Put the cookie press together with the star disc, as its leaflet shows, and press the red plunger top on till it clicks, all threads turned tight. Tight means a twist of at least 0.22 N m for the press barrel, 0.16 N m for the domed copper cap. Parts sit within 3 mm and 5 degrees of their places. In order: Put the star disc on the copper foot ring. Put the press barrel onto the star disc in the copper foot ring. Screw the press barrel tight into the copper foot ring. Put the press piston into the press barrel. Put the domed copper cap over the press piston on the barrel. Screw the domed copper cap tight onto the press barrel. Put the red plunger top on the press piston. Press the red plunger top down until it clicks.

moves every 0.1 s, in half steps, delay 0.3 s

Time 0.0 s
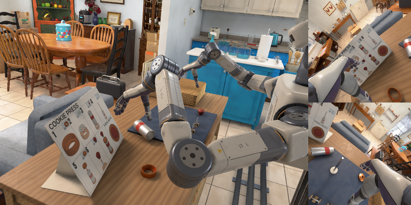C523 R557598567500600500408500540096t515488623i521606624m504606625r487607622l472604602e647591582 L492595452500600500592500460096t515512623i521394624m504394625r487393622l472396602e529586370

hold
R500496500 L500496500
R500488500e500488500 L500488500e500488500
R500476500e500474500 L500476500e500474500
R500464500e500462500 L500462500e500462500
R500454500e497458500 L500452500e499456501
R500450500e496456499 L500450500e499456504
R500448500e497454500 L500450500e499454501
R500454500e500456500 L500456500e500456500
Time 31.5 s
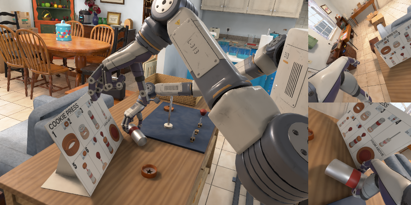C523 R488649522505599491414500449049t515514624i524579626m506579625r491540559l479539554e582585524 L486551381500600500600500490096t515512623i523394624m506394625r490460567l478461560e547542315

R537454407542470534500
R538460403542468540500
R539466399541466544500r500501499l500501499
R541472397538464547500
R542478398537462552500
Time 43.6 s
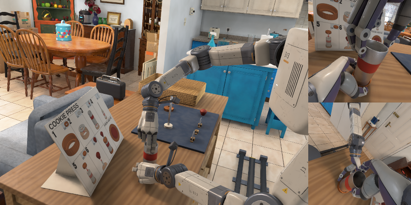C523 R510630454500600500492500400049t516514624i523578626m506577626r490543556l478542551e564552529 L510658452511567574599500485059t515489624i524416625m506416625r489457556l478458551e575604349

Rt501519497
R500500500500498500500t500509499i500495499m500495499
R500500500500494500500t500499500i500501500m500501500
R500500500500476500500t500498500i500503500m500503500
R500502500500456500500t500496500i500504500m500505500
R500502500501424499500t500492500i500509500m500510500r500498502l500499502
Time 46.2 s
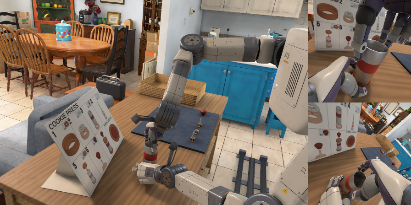C523 R510630453500600500466500594066t515506624i523588626m506588626r490540566l479539559e543538493 L510658452511567574599500485059t515490625i524416625m506416625r489457556l478458551e575604349

R501500499500392500500
R501500501499414501500e529490569 Le500498500
R500500503499440501500e531512565
R499502501497470500500
hold
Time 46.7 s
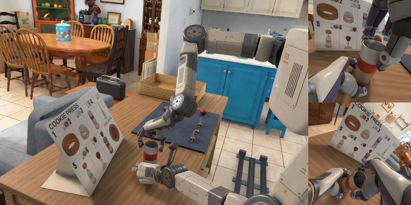C523 R510630453500600501403500526066t515506624i523588626m506588626r490540566l479539559e548531509 L510658452511567574599500485059t515490625i524416625m506416625r489457556l478458551e575604349

hold
hold
R499500501500500500500
hold
hold
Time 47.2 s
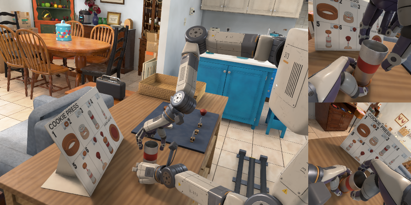C523 R510630453500600500400500506066t515506624i523588626m506588626r490540566l479539559e552532517 L510658452511567574599500485059t515490625i524416625m506416625r489457556l478458551e575604349

R500500500500502500500t500511500i500489500m500488500
R500500500500504500500t500512500
R500500500500506500500t500501500i500501500m500499499
R500500500500508500500t501510499i500497500m500497499r500500499l500500499
R500500500500522500500t502524496i499490499m500489497r500500497l500500498
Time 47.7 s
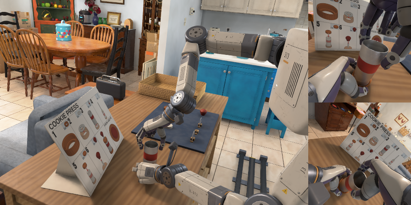C523 R510630454500600500400500507054t515512625i524581626m506581626r490540566l479539559e552532517 L510658452511567574599500485059t515490625i524416625m506416625r489457556l478458551e575604349

R499500499500540500500t503536490i499482497m500483495l501500497
R499500499500568500500t503533491m499483495r500500497
R499500499500594500500t503534491i498482497m499481495r500500497l501501497 Lt501467493
R499500499500606500500t503531492i498483497m499483496r500500497
R499500499500610500500t503527494i499486498m500485497r500500497l500500498
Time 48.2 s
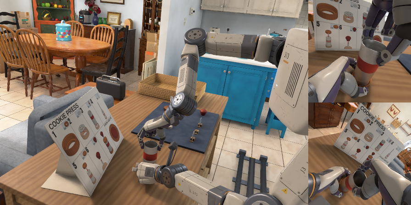C523 R510630454500600500404500528048t514516624i524579626m506579625r490540563l479539557e551534515 L510658452511567573599500485059t516490625i524416625m506416625r489457556l478458551e575604349

R500500500501610499500t503522495i499489498m500488497r500501497l500500498
R500500500501610499500t503518497i499491499m500490498l500501498
R500500500501610499500t502515498i499493499m500492498r500501498l500501498
R500500500500610500500t502514498i499494499r500501498
R500502500500610500500t502514498m500493498l500501499e499522459
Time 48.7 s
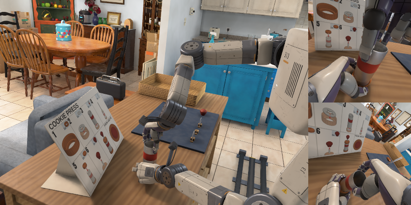C523 R510630454500600500465500594048t514515624i524579625m506578625r490541559l479540553e546546501 L510658452511567573599500485059t515489624i524416625m506416625r489457556l478458551e575604349

R500500500500610500500t502517497i499492499m500492498r499501499e495506461
R499500499500612500500t502521496i499490499m500490498r499501499e497502470
R499500499499608499500t503524495i499489498m500488497
R499500501499610499500t503525495i499488498r500501499
R500500503500610500500
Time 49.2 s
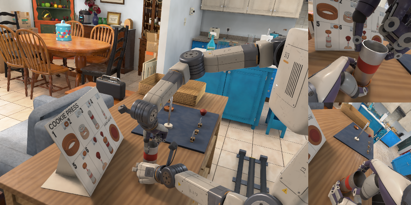C523 R510630453500600500557500582049t515515624i523579625m506578625r490542556l478542551e545553489 L510658452511567573599500485059t514489624i524416625m506416625r489457556l478458551e575604349

R500500503499608501500
R499500501499610501500t502524495
R499500501499612501500
R501500501500610500500
R501500501500610500500
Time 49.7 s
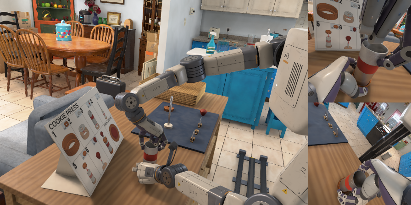C523 R510630453500600500600500500048t515515624i524579625m506578625r490543556l478542551e547557491 L510658452511567574599500485059t514489624i524416625m506416625r489457556l478458551e575604349

R501500501497608500500t502523496i499489499
R500500500499610501500 Lt503467493
R501500501499610501500
R501500501499610501500t502522496m500489498e567510587
R501500501497604503500i499490499
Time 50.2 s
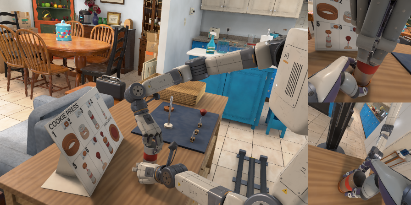C523 R510630453501600500557500418048t515515624i524579625m506578625r490543556l478542551e556562512 L510658452511567573599500485059t514489624i524416625m506416625r489457556l478458551e575604349

R501500499497582503500t502521496
R503500497499556501500
R501500499499530501500
hold
Rt502520497m500490498
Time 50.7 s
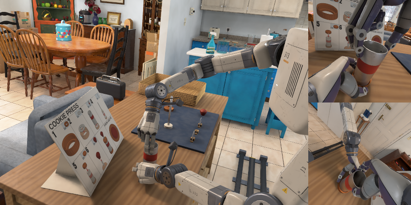C523 R510630454500600499476499403048t515515624i524579626m506578625r490543556l478542551e570563531 L510658452511567573599500485058t515489624i524416625m506416625r489457556l478458551e575603349

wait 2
R500500497500498500500t501510499i499495500m500495499
R500500500500492500500t500501500i500501500m499500500
R500500500500478500500t500498500i500502500m500502500
R500500500501458501500t500497500i500504500m500504500
R500502500503428500500t500491500i500509500m501509500r500499502l500499501
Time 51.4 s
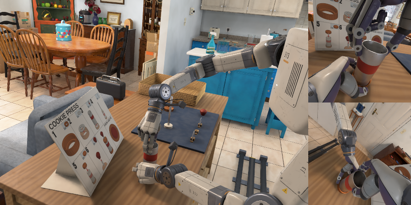C523 R510630453500600499468499405049t515515624i524579626m506578625r490543556l478542551e572563533 L510658452511567573599500485059t515489624i524416625m506416625r489457556l478458551e575604349

R499500499500404500500i500506500r500497503l500498504
R497500497499392499500t500496500m500504500r500498506l500499503
R499500499500388500500r500499504l501499505
R500500500503388500500
R500500500503390500500r500500502l501499504
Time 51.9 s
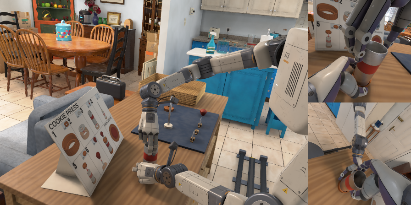C523 R510631454499600500514500401066t515506625i524588626m507587626r490541558l478540553e566564525 L510658452511567573599500485059t515489624i524416625m506416625r489457556l478458551e575604349

R500498500503390500500r500500502l500500502
R500498500503388500500r500500502l500500502
R500500500503388500500r500500502
R500500500503388500500r500500502
R499500501503390500500
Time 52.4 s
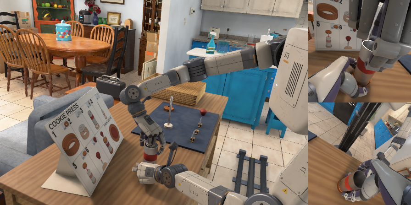C523 R510630453499600499589500455066t515506625i524587626m506588626r490540563l479539559e551561502 L510658452511567574599500485059t515489624i524416625m506416625r489457556l478458551e575604349

R499500501503390500500r500500501
R499500501504388501500
R499500501503388503500
R500500500501390501500
R500500500500392500500
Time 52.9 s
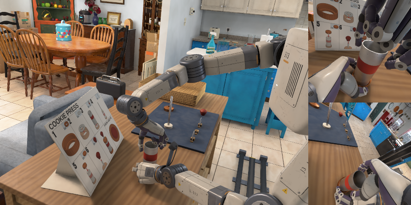C523 R510630453500600499588500548066t515506625i524587626m506588626r490540566l478539560e546556488 L510658452511567574599500485059t515489624i524416625m506416625r489457556l478458551e575604349

R500500500501392499500 Lt504468494
R500500500500390500500
R500500500501390501500
R500500500501392501500
R500500500500392500500
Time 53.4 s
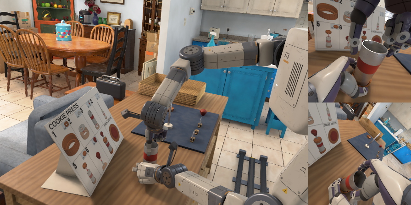C523 R510630453500600500510500600066t515506625i524587626m506588626r490540566l479539560e545548492 L510658452511567574599500485059t515490624i524416625m506416625r489457556l478458551e575604349

R501500501500392500500
R501500501500392500500
R501500501500398500500
R500500500500418500500e526486561
R500500500500444500500 Lt502467493i498517498
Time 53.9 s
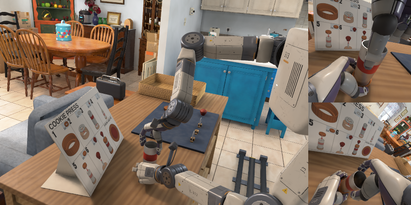C523 R510630453499600500423499564066t515506625i524587626m506588626r490540566l479539560e546536504 L510658452511567574599500485059t516490625i524416625m506416625r489457556l478458551e575604349

R500500500497472500500
hold
hold
R497500500500500500500
hold
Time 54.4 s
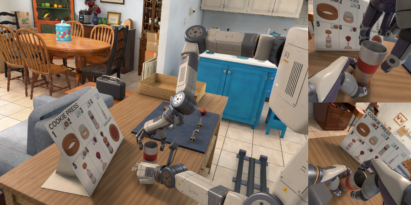C523 R510630453500600500400499507066t515506625i524587626m506588626r490540566l479539560e551532516 L510658452511567573599500485059t516490625i523416625m506416625r489457556l478458551e575603349

hold
R500500500500502500500t500511500i500490500m500488500
R500500500500504500500 Lt501468494i499517498m500515497
R500500500500506500500t500509500i500491500m500495500
R500500500500508500500t500499499i500499499m500499499
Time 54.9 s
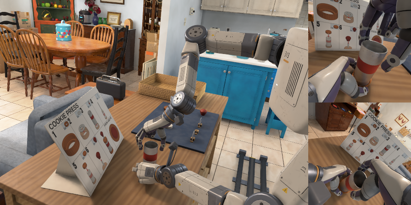C523 R510630453500600500400500506066t515506625i524587626m506588626r490540566l479539560e551532516 L510658452511567574599500485059t516490624i523416625m506416625r489457556l478458551e575603349

R500500500500522500500t501512498i499494499m500492498r500500499l500500499
R500500500500540500500t502526495i499488498m500486496r500500497l501500497
R499500499500568500500t504536491i498483497m499482495
R499500499500594500500t503534492i499484497r500500497l501501497
R499500499500608500500i498483497m500481495r500500497
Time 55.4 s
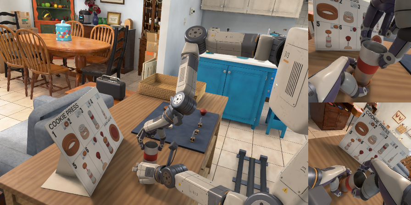C523 R510630454499600500401499514050t514513624i524578625m506579625r490540566l478539560e551533515 L510658452511567574599500485059t515490624i524416625m507416625r489457556l478458551e575603349

R500500500500612500500t503530493i499485497m500483495l500500498
R500500500501610499500t503526495i498488498m500486497r500500497l500500498
R500500500501610499500t503521496i499491498m500488497l500500498
R501500499500610500500t503518497i499492499m500490498r500501497l500501498
R501500499500610500500t502515498i499493499m500491498l500501498
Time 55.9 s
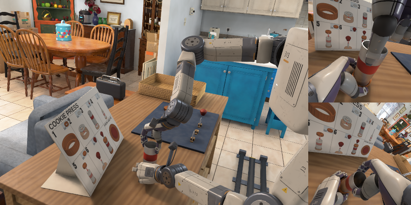C523 R510630453499600499440500580048t514514624i524577625m506578625r490540561l479540555e547543503 L510658452511567574599500485059t515490624i524416625m507416625r489457556l478458551e575603349

R500502500499610499500t502514498i499494499r500501498l500501498
R500502500499608499500t501515498i499493499e498516466
R500500500500610500500t501518497i499492499m500490498r500501499l500501499
R499500499500608500500t501521497i499490499m500489498
R499502501500610500500t502522496m500488497r499501499
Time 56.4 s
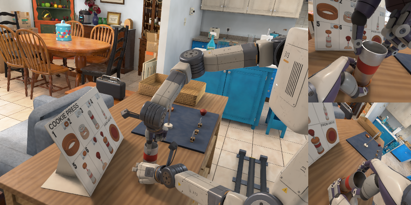C523 R510631453500600500531500595049t515514624i524577625m506578625r490541557l478541552e546553491 L510658452511567573599500485059t515490624i524416625m507416625r489457556l478458551e575603349

R499502501499610501500r499501499
R499502501499608501500t502520497
R499500501497608500500
R499502501499608499500
R499502501500610500500
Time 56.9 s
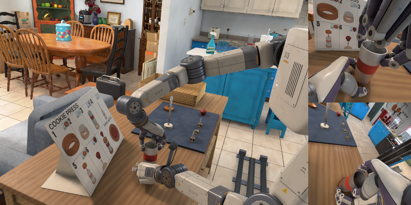C523 R510631453500600500596500527048t515514624i524577625m506578625r490542556l478542551e547558488 L510658452511567573599500485059t515490624i524416625m507416625r489457556l478458551e575603349

R500502500500610500500
R500502500499612501500t501519497m500489497r500501500
R500500503499612501500e564524603
R500500503499610501500
R500502500499608501500
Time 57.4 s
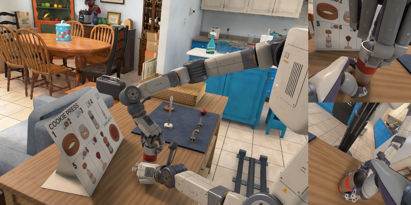C523 R510631453501600500578500438048t515514624i524577625m506578625r490543556l478542551e554563506 L510658452511567573599500485059t515490624i524416625m507416625r489457556l478458551e575603349

R500502500499602501500 Lt503468494
R500500500499584501500
R500500500499558501500t505519498i498491499
R500500500499530501500t508518498i497492499 Lt504468493i498518498m499517496
R500500500t511517498m499490498 L500502500500498500500
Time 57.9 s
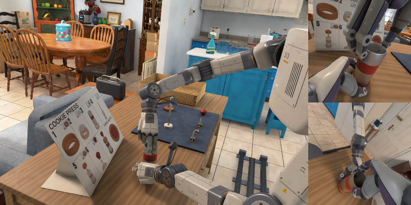C523 R510631453501600500494500400048t513514624i525577625m507578625r490543556l478542551e569567528 L510658452511567573599500485059t515489624i524416625m507416625r489457556l478458551e575603349

Rt510517498 Lt505467493
Rt511516498i498492499m499492498
hold
R500500500500506500500 L499502499
R500502500500514500500
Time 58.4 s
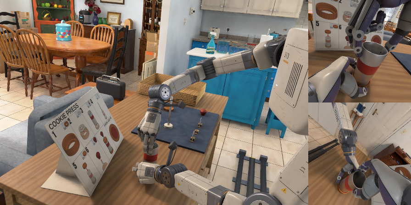C523 R510631453500600499469499405048t511514624i524577626m507577625r490543556l478542551e573566532 L510658452512567573599500484058t513489624i524416625m507416625r489457556l478458551e575603349

R500502500500520500500 Lt506467493
R503502500500522500500t511517498
R503502500500518500500 Lt507467494m499516497
Ri498490498m500494499
R500502500
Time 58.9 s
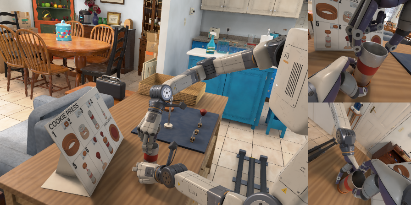C523 R510631453499600499463499407047t512514624i524578626m506576625r490543556l478542551e574566533 L510658452512567573599500484058t513489624i524416625m507416625r489457556l478458551e575603349

Lt508468494i498516498m499515497
hold
Rt509512499i498493499m500496499
Rt503504500i499498500m500499500
R501498499t500499500i500501500m500501500
R503494500t500497500i501503500m500503500
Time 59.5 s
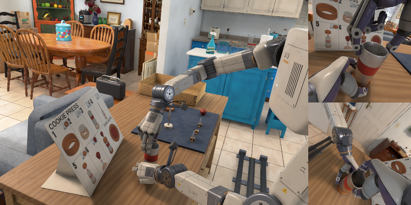C523 R510631454499600499456499410047t512514624i524578625m506575625r490543556l478542551e574566533 L510658452512567573599500484059t514490624i525417625m507416625r489457556l478458551e575603349

R503484500t501495500i501505500m500505500
R500468500t502492500i500508500m500511500r500498503l501498503
R500454503t502494500i499506500m500511500r500499503l500499503
R502444515500496500500t502498500i499503500m500505500r500498506l501498505 Lt501468494m500513498
R507442531501490499500r500499504l500499503
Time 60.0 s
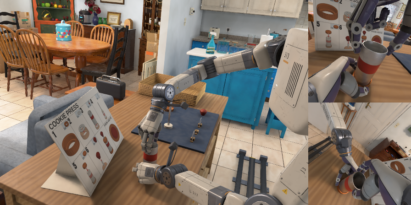C523 R510629453499600499456499410057t512510624i525583626m506580625r490543556l478542551e575565534 L510658452511567573599500485058t518490624i524417625m506417625r489457556l478458551e575604349

R515442559501482499500t501501500
R520444582500476500500m500499500r500500502l500500502
R524454596500472500500r500500502 Lt500468494
R526460601500470500500r500500502
R526466603501472499500r500500502l501500502
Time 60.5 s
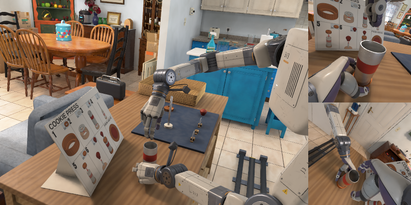C523 R512615462499600500463500407066t515506624i524587626m506588625r490541562l478540556e577559539 L510658452511567574599500485058t518490624i524417625m506417625r489457556l478458551e576604349

R526470606500472497500
R525474608500474497500
R526478609500474500500r500500501
R527482607500476500500
R526482606501480499500 Lt501469494
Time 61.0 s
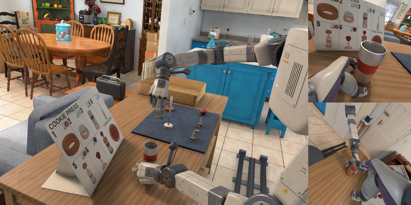C523 R519605487499600500487499401066t515506624i524587626m506587625r490541565l479539559e589552550 L510658452511567574599500485058t516490624i524417625m506417625r489457556l478458551e576604349

R527484607501482499500
R527486607501484499500
R528490610501488499500
R526492606501492499500
R526496606
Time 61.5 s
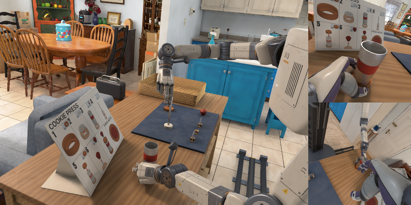C523 R526600514499600499506499400066t515506624i524587626m506587625r490541566l479539560e599547555 L510658452511567574599500485058t516490624i524417625m506417625r489457556l478458551e576604349

R526500606 Lt501469495m500513498
R526508603 Li499515499
R522516592
R515520561 Lt501469494
R507520531 Lt502468493i498516498
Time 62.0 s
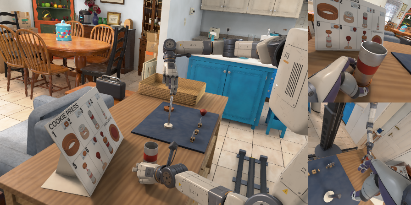C523 R533599542499600499511500401066t515506624i524587626m506587625r490541566l479539560e606543558 L510658452511567574599500485059t515490624i524417625m506417625r489457556l478458551e576604349

R500518508 Lt502466493m500514497
R499514501 Lt502465493i498517498m500515497
R499508499 Li498518498
R500504500
Lt502466493i498517498
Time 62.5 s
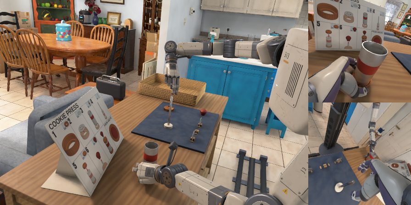C523 R536603553499600500511500401066t515506624i524587626m506587625r490541566l479539560e607544558 L510658452511567573599500485058t515490624i524417626m506417625r489457556l478458551e576604349

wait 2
R500504500t500512500i500489500m500488500
R500508500
R497514500t500512500i500489500m500488500
R497518500t500510500i500488500m500488500 Lt502467493i499516498m500514497
R497520500t500509500i500489500m500495500
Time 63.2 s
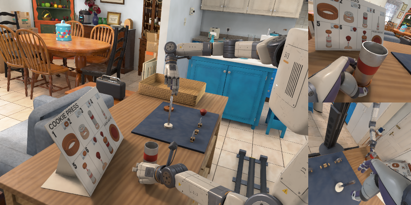C523 R536604553500600500511500401060t515509624i524585626m506584625r490541566l479539560e607544558 L510658452511567573599500485058t515490624i524417626m507417625r489457556l478458551e575604349

R500520500500498500500t500508500i500494500m500495500
R500520500t500503500i500497500m500497500
R499522501i500498499m500498499 Lt502468494
R497522500t501509497i499494498m500495498r500500498l500500499
R499522499t500501500i499500500m500499500r500499500l500499500
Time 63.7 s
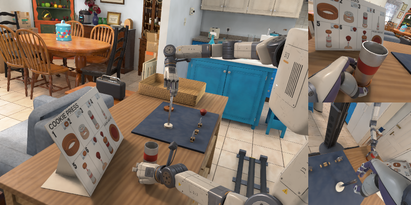C523 R536608553500600500511500401027t515526624i524566626m506569625r490541566l479539560e606546557 L510658452511567573599500485058t515490624i524417626m507417625r489457556l478458551e575604349

R500522500i500502501
R501520501r500500501
R500518500
R500516500 Lt503469494
R500512500
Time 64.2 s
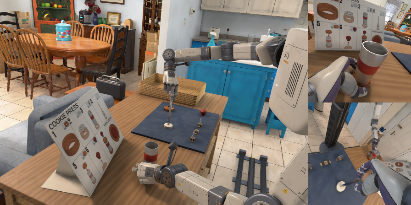C523 R536614553500600500511500401020t515529624i523565625m506565625r490540566l479539559e604548557 L510658452511567573599500485058t515490624i524417626m507417625r489457556l478458551e575604349

hold
hold
hold
Rt500506500i500494500m500495500
hold
